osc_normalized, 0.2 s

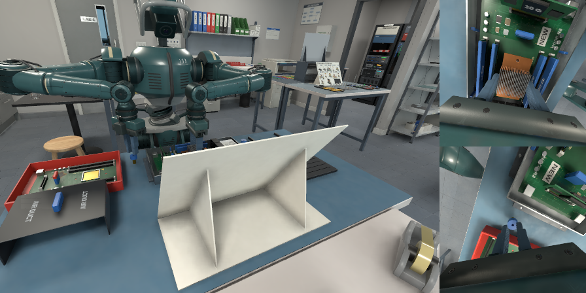R 333 -197 57, 0 0 -100, 78 63 0, 17. L 397 24 57, 0 0 -100, -100 0 0, 56. Base. Camera 1068 -214 419, -80 40 -44, 43 90 5

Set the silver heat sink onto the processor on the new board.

[0.000, 0.000, 0.000, 0.000, 0.000, 0.000, 0.69, 0.001, -0.001, -0.026, 0.000, 0.000, 0.000, 0.13, 0.000, 0.000, 0.000]
